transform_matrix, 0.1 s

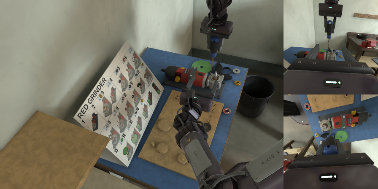R 421 -227 222, -1 -6 -100, 99 -10 0, 33. L 412 -53 192, 0 -100 1, -100 0 0, 75. Base. Camera 269 607 898, 36 -55 -75, -90 -43 -12
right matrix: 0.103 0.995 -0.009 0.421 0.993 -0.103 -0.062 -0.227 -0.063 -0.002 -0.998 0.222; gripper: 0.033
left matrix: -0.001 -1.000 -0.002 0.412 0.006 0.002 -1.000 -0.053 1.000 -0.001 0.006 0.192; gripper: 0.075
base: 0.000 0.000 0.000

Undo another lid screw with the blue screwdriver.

right matrix: -0.399 0.917 0.017 0.422 0.915 0.400 -0.051 -0.226 -0.053 -0.004 -0.999 0.218; gripper: 0.000
left matrix: -0.001 -1.000 -0.002 0.412 0.005 0.002 -1.000 -0.054 1.000 -0.001 0.005 0.192
